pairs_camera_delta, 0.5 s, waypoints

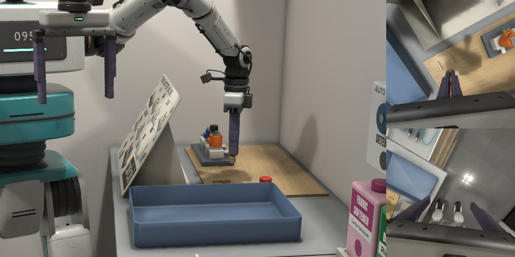R -233 -68 1243, -2 97 24, -87 10 -48, 128. L 111 60 1700, -2 97 24, 18 -23 96, 4. Base. Camera 566, 2 -97 -24

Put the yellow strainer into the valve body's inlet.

R: position x=+0 y=+0 z=+0 | L: position x=-22 y=-63 z=+112 rotation rx=-0.3 ry=+29.3 rz=+7.5 grip=-4 | base forward=+0 left=+0 turn_left=+0.0
